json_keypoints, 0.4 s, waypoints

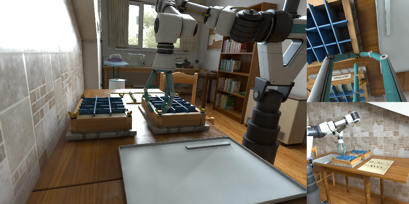R 205 -544 91, -1 0 -100, 90 -44 -1, 28, tips 0 -12 198, 14 8 200, -32 11 204. Base. Camera 837 -587 288, -97 2 -26, 1 100 5
{"arm": {"points": [206.1, -544.1, 210.8, 183.4, -533.5, 91.0, 226.6, -554.9, 90.6], "thumb": [0.0, -11.8, 198.1], "index": [13.6, 7.5, 199.6], "middle": [-32.4, 11.1, 203.7]}, "base": [0.0, 0.0, 0.000]}

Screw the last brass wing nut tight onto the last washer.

{"arm": {"points": [208.5, -544.0, 233.2, 189.3, -536.4, 113.1, 228.7, -551.3, 113.3], "thumb": [0.0, -24.3, 202.4], "index": [13.5, 7.4, 199.7], "middle": [-8.6, 6.9, 198.3]}, "base": [0.2, -0.2, 0.000]}
